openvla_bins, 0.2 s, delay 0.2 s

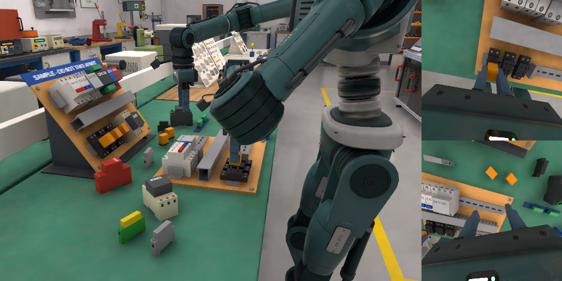R -87 -114 1037, 0 93 37, -26 -36 90, 58. L 62 38 814, 0 93 37, 23 -36 90, 20. Base. Camera 420, 0 -93 -37

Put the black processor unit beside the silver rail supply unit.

124 115 160 128 190 151 133 128 128 128 128 128 128 26 128 128 128
